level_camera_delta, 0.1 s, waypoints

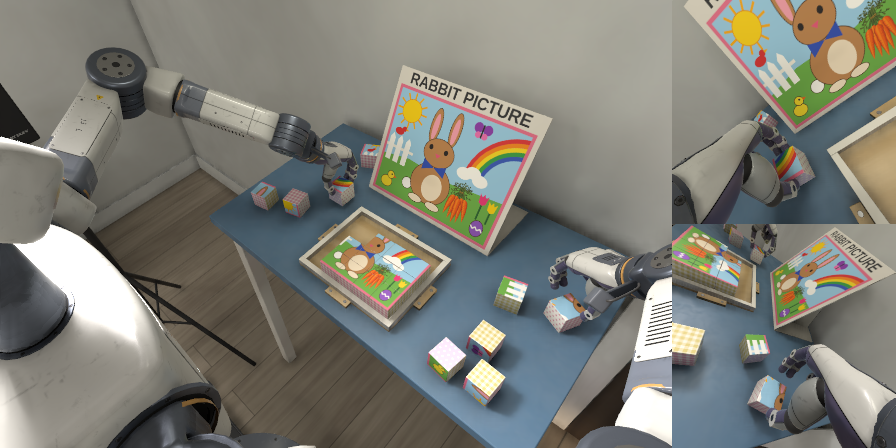R 350 665 402, 0 100 1, -28 0 96, 54, tips 15 12 124, 24 81 125, 6 81 125, -10 40 66, -21 39 60. L -55 679 756, 0 100 0, -69 0 -72, 40, tips 15 -19 124, 23 -74 125, 6 -74 125, -10 -42 56, -22 -42 51. Base. Camera 1588, -7 73 68, 100 10 0

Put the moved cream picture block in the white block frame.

R501505499500498500501t500499500i500500500m500500500r500500500l500500500 L500507500500500500486t501480496i499510498m500510497r500500500l501501501 B500499500
